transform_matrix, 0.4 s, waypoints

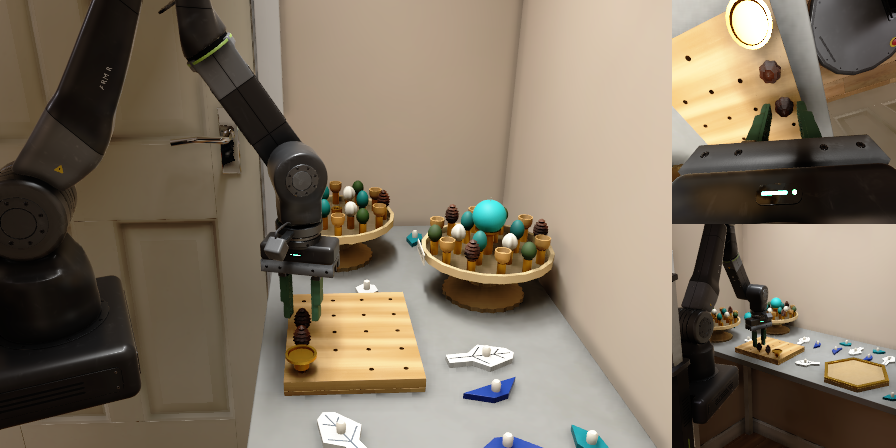R 421 -122 65, 0 0 -100, -81 59 0, 34. Base. Camera 149 -915 559, 35 85 -39, 92 -39 -1
matrix: -0.585 -0.811 0.002 0.421 -0.811 0.585 -0.002 -0.122 0.000 -0.003 -1.000 0.065; gripper: 0.034
base: 0.000 0.000 0.000

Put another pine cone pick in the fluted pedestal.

matrix: -0.585 -0.811 0.003 0.420 -0.811 0.585 -0.003 -0.122 0.001 -0.004 -1.000 0.051
